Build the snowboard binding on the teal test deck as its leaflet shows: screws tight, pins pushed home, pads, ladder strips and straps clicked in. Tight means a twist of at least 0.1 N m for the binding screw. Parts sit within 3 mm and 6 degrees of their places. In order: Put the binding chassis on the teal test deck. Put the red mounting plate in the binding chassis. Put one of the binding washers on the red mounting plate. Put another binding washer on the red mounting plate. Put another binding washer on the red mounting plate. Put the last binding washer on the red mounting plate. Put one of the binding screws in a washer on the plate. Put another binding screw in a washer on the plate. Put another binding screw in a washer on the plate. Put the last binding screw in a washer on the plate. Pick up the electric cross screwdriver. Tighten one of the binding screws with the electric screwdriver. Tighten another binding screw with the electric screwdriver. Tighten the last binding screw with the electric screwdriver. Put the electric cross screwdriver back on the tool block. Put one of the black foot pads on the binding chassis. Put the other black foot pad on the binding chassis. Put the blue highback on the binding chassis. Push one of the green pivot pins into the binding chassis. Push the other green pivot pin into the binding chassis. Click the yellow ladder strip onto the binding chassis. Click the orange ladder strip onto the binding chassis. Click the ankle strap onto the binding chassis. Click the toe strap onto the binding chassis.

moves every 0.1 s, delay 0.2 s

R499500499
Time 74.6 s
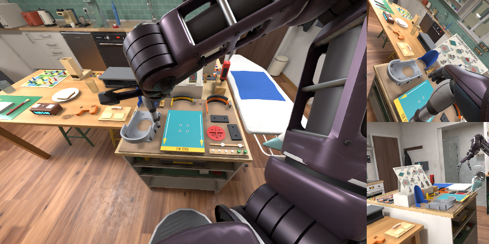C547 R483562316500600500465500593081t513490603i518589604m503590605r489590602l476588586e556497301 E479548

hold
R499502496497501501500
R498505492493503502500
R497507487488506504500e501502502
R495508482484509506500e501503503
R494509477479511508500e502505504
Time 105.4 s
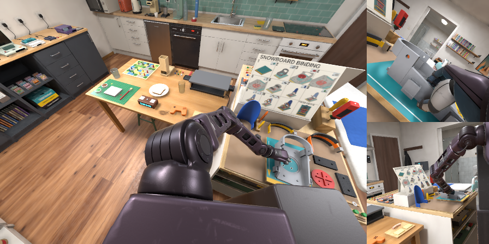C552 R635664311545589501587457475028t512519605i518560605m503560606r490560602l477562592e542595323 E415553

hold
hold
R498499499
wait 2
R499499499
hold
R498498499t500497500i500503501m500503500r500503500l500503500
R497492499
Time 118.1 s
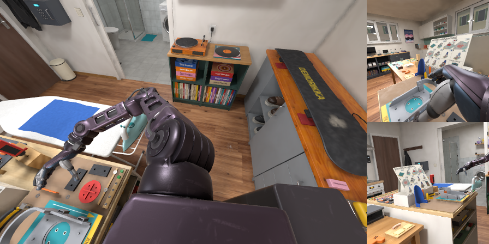C552 R394619274507564423407477472081t512490603i518589604m503590605r490590602l477588586e472582337 E415553

hold
hold
R500500498
R500503498e500504500
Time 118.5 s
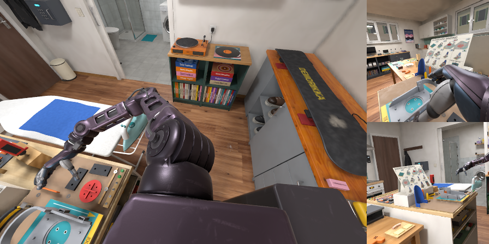C552 R394619275507563423407477472081t512490603i518589604m503590605r490590602l477588586e472582337 E415553

R500510498e500511500
R501517499e501518500
R501522499e501522500
R500526499e500525499
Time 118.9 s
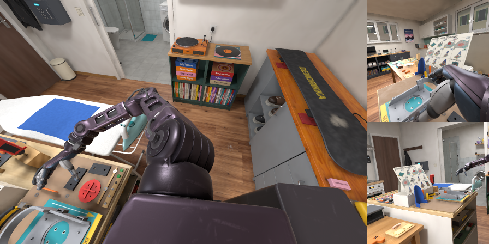C552 R394620274507564423407477472081t512490603i518589604m503590605r490590602l477588586e472581337 E415553

R500526499e500525499
R500522499e501522500
R501520499e501521500
R501520499e501521500
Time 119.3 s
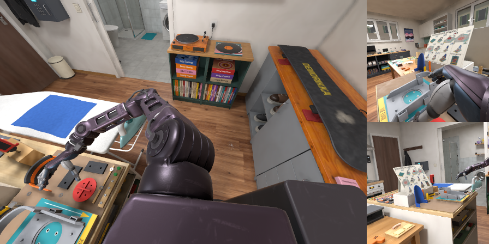C552 R394621275507564423407477472081t512490603i518589604m503590605r490590602l477588586e472582337 E415553

R501520499e500520500
R500519499e500519500
R500518499e500519500
R500518498e500519500
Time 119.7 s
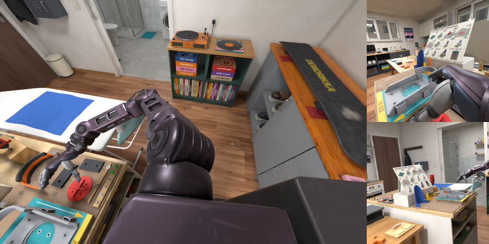C552 R394621275507564423407477472081t512490603i518589604m503590605r490590602l477588586e472582337 E415553

R501519498e500519501
R501518499e500520501
R501514499e501518502
R500509499e500512502
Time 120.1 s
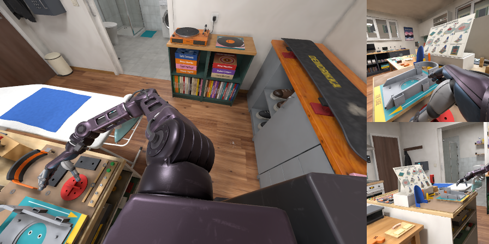C552 R394621274507564423407477472081t512490603i518589604m503590605r490590602l477588586e472582337 E415553

hold
hold
hold
hold
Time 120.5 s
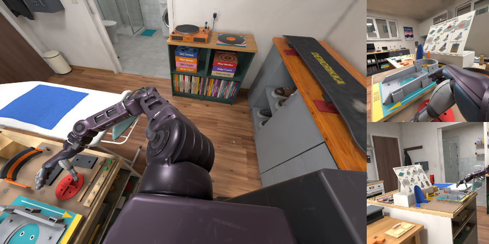C552 R394619274507564423407477472081t512490603i518589604m503590605r490590602l477588586e472582337 E415553

R501500499
hold
E503500
E518499
E543498
E574497
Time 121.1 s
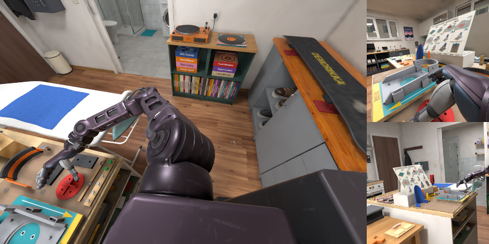C552 R395619275507564423407477473081t512490603i518589604m503590605r490590602l477588586e473582338 E415553

E604497
E629496
E647496
E656495
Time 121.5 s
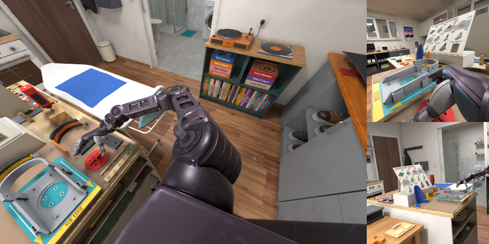C552 R414619308481564425403477505081t512490603i518589604m503590605r490590602l477588586e509582342 E435552

E657495
E649496
E632496
E607497
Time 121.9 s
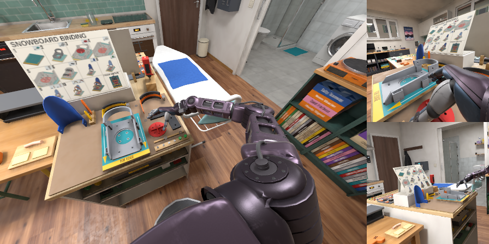C550 R481620347439564453427477565081t512490603i518589604m503590605r490590602l477588586e576582314 E473551

E576498
E544499
hold
hold
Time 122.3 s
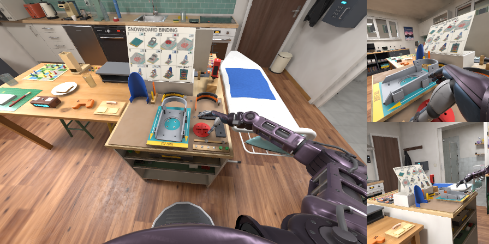C550 R534620345424564485463477590081t512490603i518589604m503590605r490590602l477588586e604583274 E499551

hold
hold
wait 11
R497499502496501496500
R495498505492503493500
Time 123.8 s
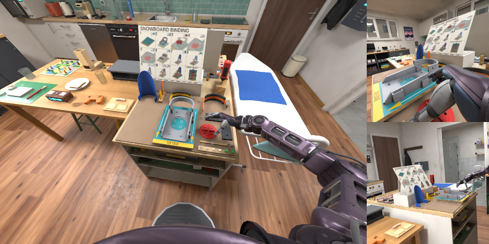C550 R539620344424564488467477592081t512490603i518589604m503590605r490590602l477588586e606583269 E502551

R493497508490504490500
R492497510489505488500
R491497510489506486500
R490497510490508485500
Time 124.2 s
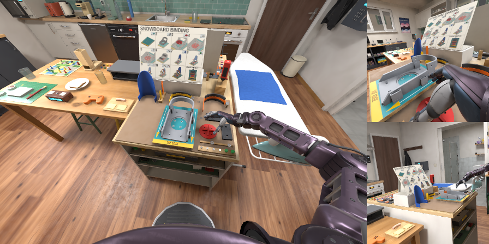C550 R537620346429569484468489594081t512490603i518589604m503590605r490590602l477588586e606577274 E502551

R489496510493509485500
R489496509495509484500e487471522
R488497509497510484500e485474521
R487497509499511485500
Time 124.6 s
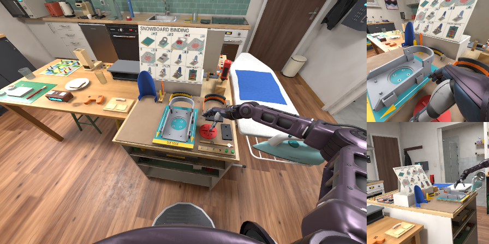C550 R534619350442579480478508597081t512490603i518589604m503590605r490590602l477588586e603565284 E502551

R486497508502512486500
R486497507504513486500
R486497506506513487500
R486498506507513489500
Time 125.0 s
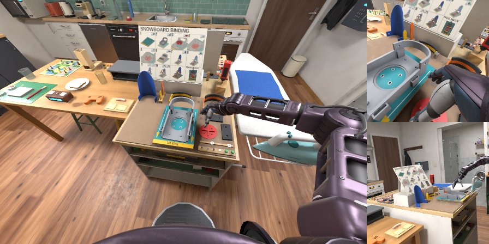C550 R529619355460591488499513599081t512490603i518589604m503590605r490590602l477588586e594557294 E502551

R486504505507512491500
R487510504506510493500
R490517502504506496500
R493522501e488512506
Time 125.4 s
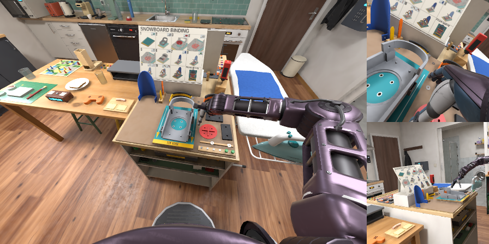C550 R525619358472596501516504599081t512490603i518589604m503590605r490590602l477588586e588558298 E502551

R495523500
R495518499
R497511499
hold
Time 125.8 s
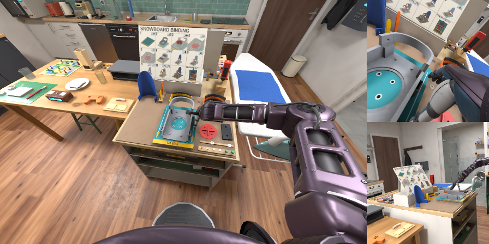C550 R521627359476597505521500598081t512490603i518589604m503590605r490590602l477588586e583563301 E502551

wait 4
R499499499
hold
hold
hold
R497499500500500499500
R494499500
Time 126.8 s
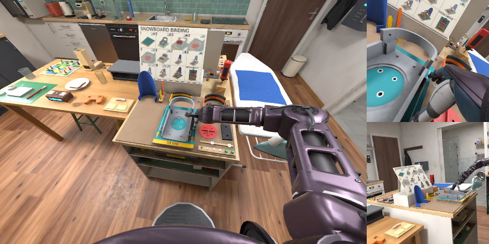C550 R521630359476597505521500598081t512490603i518589604m503590605r490590602l477588586e582565301 E502551

R493499500
R495499500
R496499501
R496500501
